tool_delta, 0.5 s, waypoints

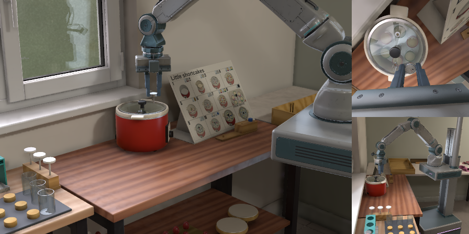R -76 469 1724, 0 100 0, 99 0 13, 24. Base. Camera 1343, 0 31 95, 100 1 0

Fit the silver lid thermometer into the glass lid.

R488455501500500519496 B500500500
